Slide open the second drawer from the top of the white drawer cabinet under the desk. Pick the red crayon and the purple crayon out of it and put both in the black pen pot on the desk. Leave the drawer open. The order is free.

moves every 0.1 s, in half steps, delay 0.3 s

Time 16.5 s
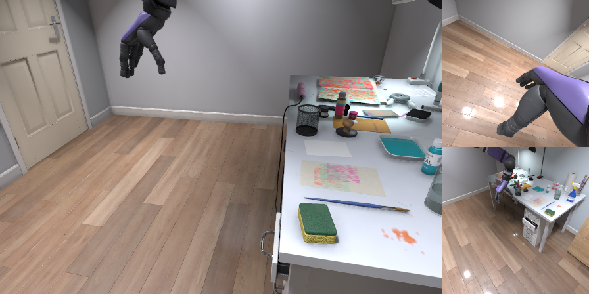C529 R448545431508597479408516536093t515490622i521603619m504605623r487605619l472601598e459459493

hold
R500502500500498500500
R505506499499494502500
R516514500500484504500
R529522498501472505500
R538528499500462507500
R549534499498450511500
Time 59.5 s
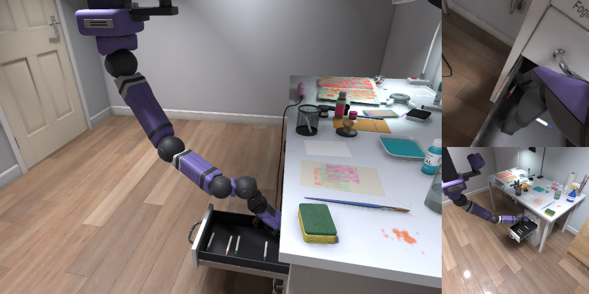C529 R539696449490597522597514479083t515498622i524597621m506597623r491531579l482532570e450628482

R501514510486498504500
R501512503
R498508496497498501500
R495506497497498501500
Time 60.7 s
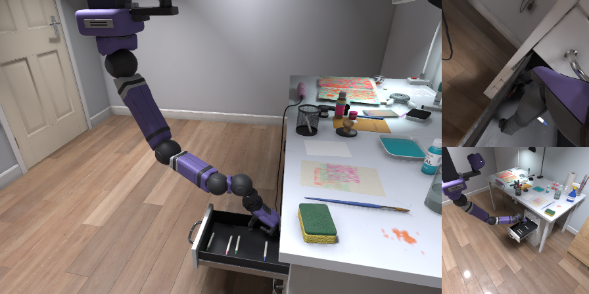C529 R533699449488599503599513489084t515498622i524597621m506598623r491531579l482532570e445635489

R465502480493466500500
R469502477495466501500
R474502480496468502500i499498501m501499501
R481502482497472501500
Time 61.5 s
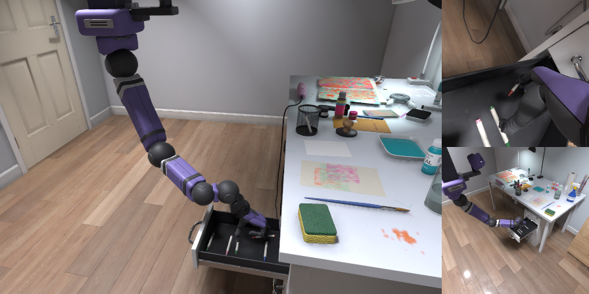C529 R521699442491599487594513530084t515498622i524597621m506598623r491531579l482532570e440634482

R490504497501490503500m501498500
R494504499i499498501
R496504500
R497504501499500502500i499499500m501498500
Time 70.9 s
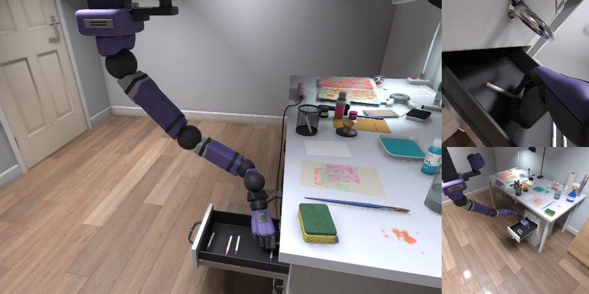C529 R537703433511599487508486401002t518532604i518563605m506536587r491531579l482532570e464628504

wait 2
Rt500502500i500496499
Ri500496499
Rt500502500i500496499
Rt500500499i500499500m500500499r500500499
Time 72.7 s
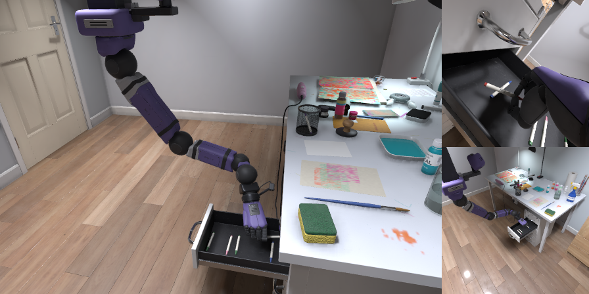C529 R528696435511599487508486401000t518538604i520556603m507532576r492529570l484530561e455636508

R500500500
Rm500500499r500500497l501500500
R498494499499498497500
R496484500497496494500
R486466501495490488500
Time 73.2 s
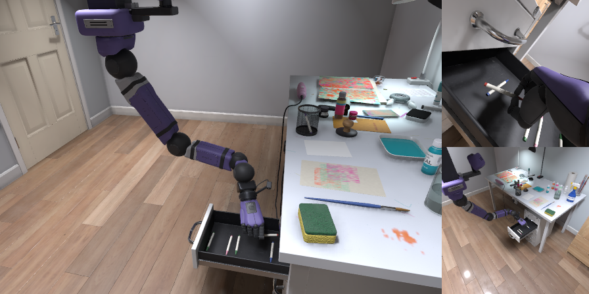C529 R527695436511599487508486401000t518538604i520556603m507532574r492529567l483531559e453637508

R478440501489482482500
R474418506485476482500
R475406511481472485500
R484402516479470488500
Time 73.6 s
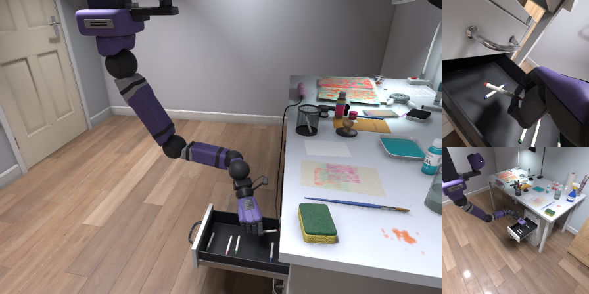C529 R526689436518597485512483402000t518538604i520556603m507532573r492529566l483531558e448641510

R490404522479470492500
R496408528478470494500
R502412533477470496500
R504416537476470498500
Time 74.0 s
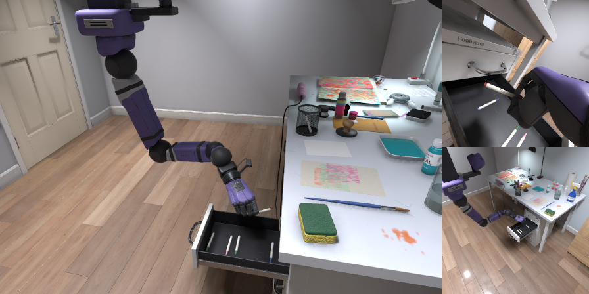C529 R522669438531592477529468410000t518538604i520556603m507532573r492529566l483531558e432648514

R507416539475472499500
R507416539475472499500
R509416540474472501500
R506418541472474500500
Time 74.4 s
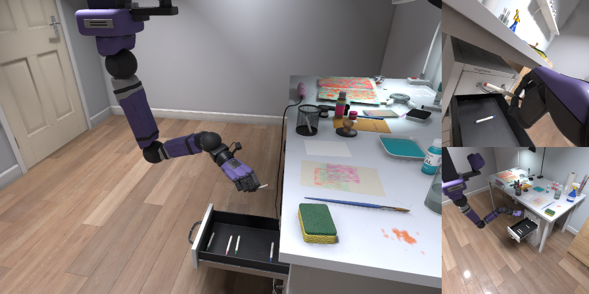C529 R522650445539587469547453425000t518538604i520556603m507532573r492529566l483531558e425650516

R507418539470476499500
R507420539470478499500
R507420539469478501500
R507420539469478501500
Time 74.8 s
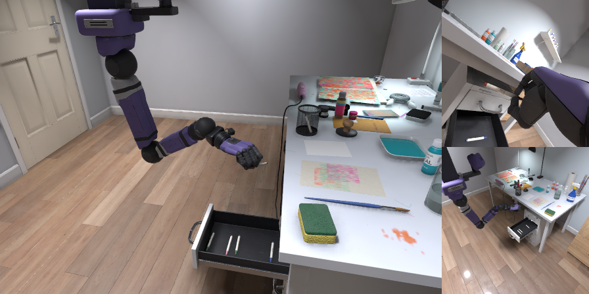C529 R524631453546580461560440447000t518538604i520556603m507532573r492529566l483531558e423651518

R508420537469480501500
R510424538468482500500
R515426539468482500500
R519432539467482502500
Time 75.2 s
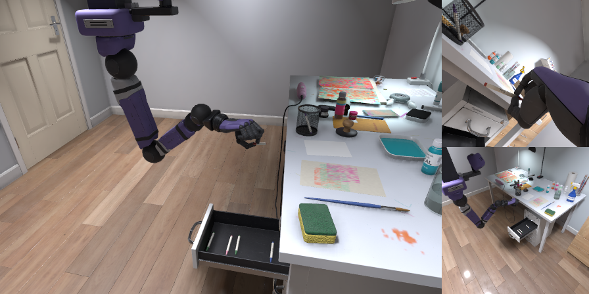C529 R526614461552570451567431472000t518538604i520556603m507532573r492529566l483531558e424650518

R525436537466484503500
R529442538467484504500
R532446537466484506500
R537450535466486506500
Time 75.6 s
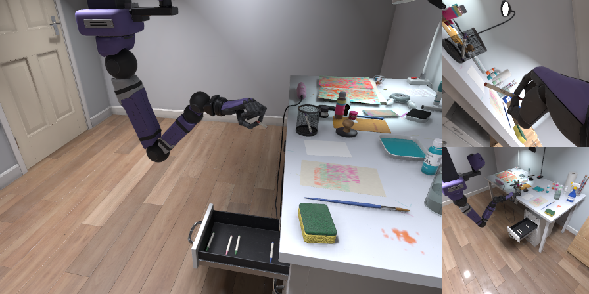C529 R529598469558558443570428499000t518538604i520556603m507532573r492529566l483531558e429649517

R542456536466486506500
R548460537465486508500
R550466534466486510500
R554470534468486511500
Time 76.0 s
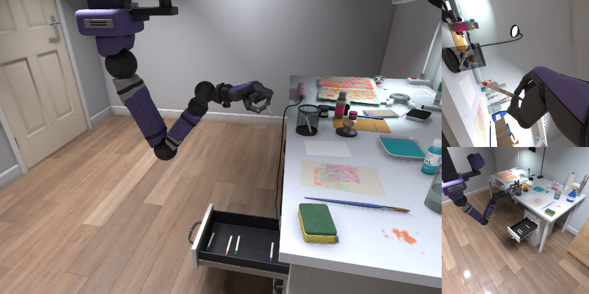C529 R538585478563543436572435527000t518538604i520556603m507532573r492529566l483531558e439645516

R559476534467488513500
R563480534467488513500
R566484534469488514500
R568488530469486517500
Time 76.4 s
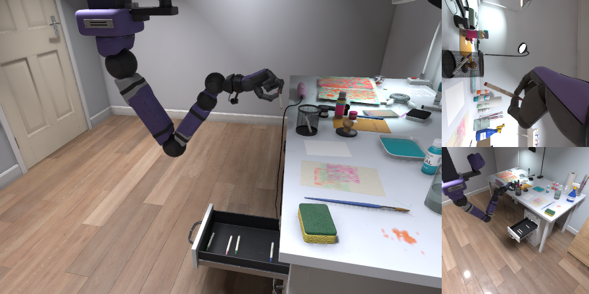C529 R548579484566534433573449546000t518538604i520556603m507532573r492529566l483531558e447642515

R572492530469486517500
R573496529471486518500
R572500528473488519500
R560500523478490515500
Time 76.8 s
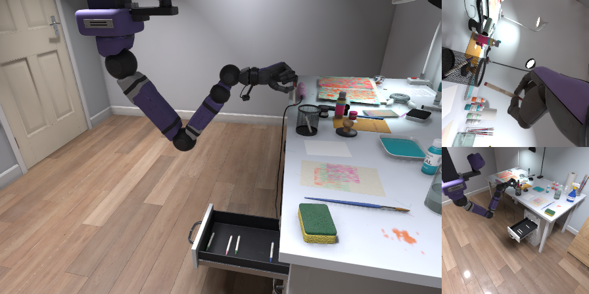C529 R563576490569525432573470562000t518538604i520556603m507532573r492529566l483531558e458635514

R543500518482492511500
R523500509490494506500
R508500502
hold
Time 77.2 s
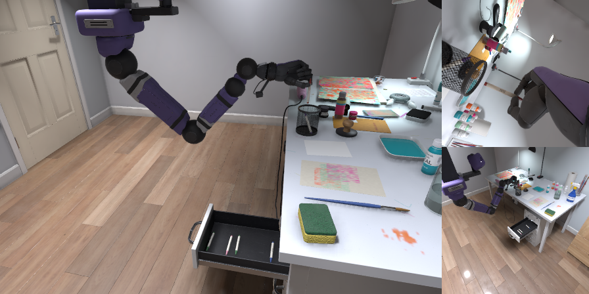C529 R577575496571521433569492571000t518538604i520556603m507532573r492529566l483531558e468627515

hold
R502512497501500505500
R504526493503500511500
R507548488503500518500
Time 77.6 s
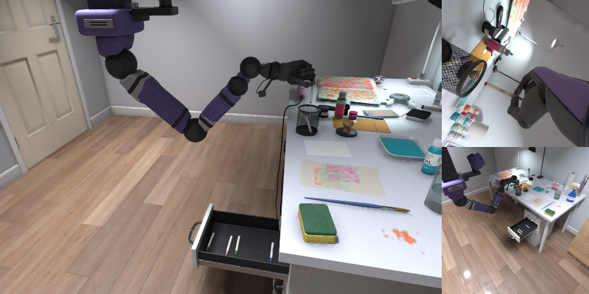C529 R579575496572520434568495573000t518538604i520556603m507532573r492529566l483531558e470625514

R508564486504500525500
R508566486505500528500
R507558488504500525500
R504544493503500518500
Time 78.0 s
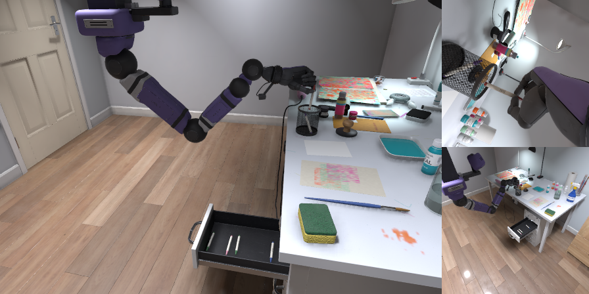C529 R580583495570529434569500573000t518538604i520556603m507532573r492529566l483531558e470624513

R501528498502500513500
R499514502
R502504501
hold
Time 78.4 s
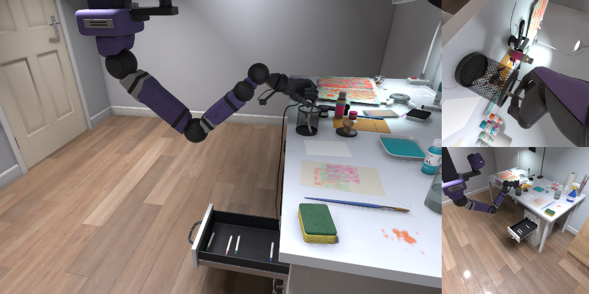C529 R581595493564541435568510573000t518538604i520556603m507532573r492529566l483531558e471623510

hold
Rt500502499
Rt500501500i500499500r500500499
Rt500499500i500501500r500501500l499500500
Rt500498501i500502500r499500500l499500500
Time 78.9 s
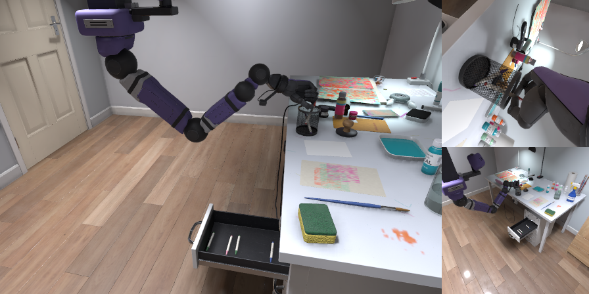C529 R581596493563542435568511573000t518538604i520556603m507532573r492529566l483531558e471622510

Rt500496500i500503500r500500499l501500500
Rt500495501i500504501r500499500l501500500
Rt500493499i499509501m500501506r500500504l500501504
Rm500502509r500500505l500500508
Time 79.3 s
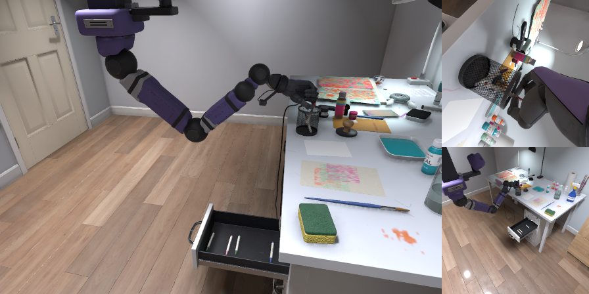C529 R581596493563542435568511573000t518537604i520557604m507532573r492529567l482531558e471622510

Ri499505501m500503509r499502508l500500505
Rm500503507r499502506l500500506
R500498500i499500500m500502505r499502505
R500484500500498496500r500501503l500501506
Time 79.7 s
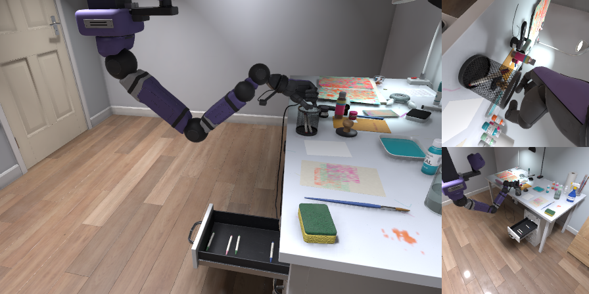C529 R581596493563542435568511573004t518530604i519565605m507533578r492529570l483531562e471622510

R497466498501498491500l500501502
R483444486502498485500l500501502
R467428474500498479500l500501502
R446430457500498477500
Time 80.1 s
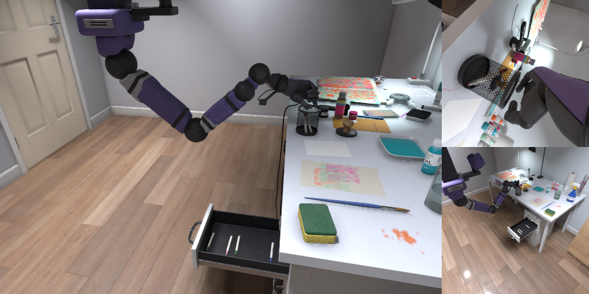C529 R581593493565541436567509573007t518529603i518567605m507536586r491531578l482531569e472622508

R433440447499500478500
R429446443497502482500
R434448446495502485500
R450460459494502490500
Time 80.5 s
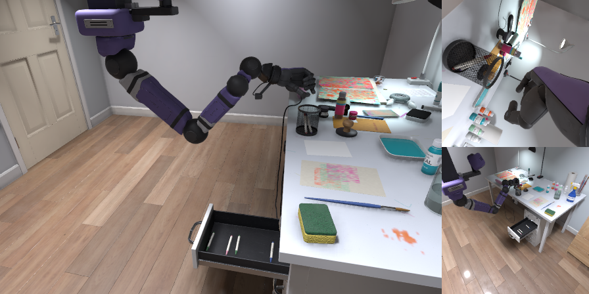C529 R574580488570532436567500574007t518529603i518567605m507536586r491531578l482532570e471620501

R468474472
R485488487498500499500
hold
hold
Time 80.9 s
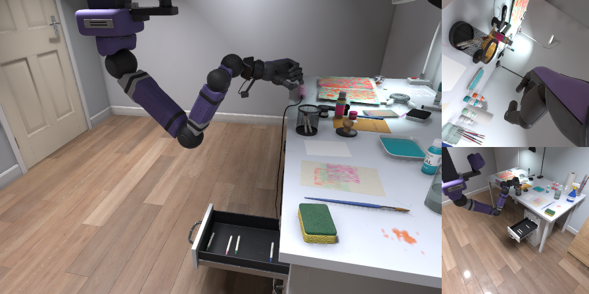C529 R561569477572521434568495573007t518529603i518567605m507536586r491531578l482532570e467619490

hold
hold
hold
hold
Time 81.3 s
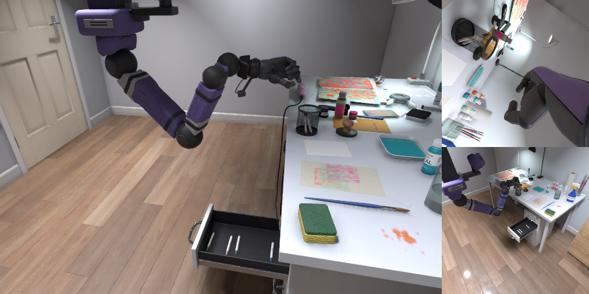C529 R559568475572521434568495573007t518529603i518567605m507536586r491531578l482532570e467617487

hold
hold
hold
hold
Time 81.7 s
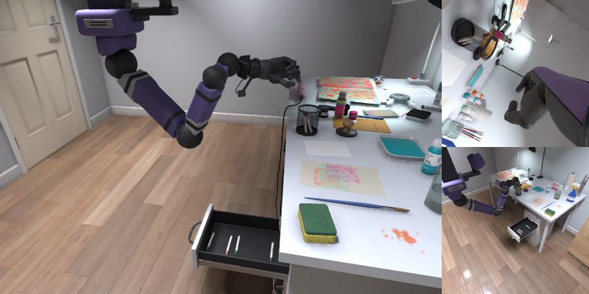C529 R559568475572521434568495573007t518529603i518567605m507536586r491531578l482532570e467617487

hold
hold
hold
hold
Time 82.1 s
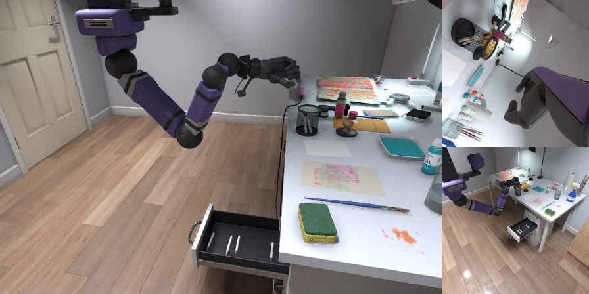C529 R559568475572521434568495573007t518529603i518567605m507536586r491531578l482532570e467617487

done
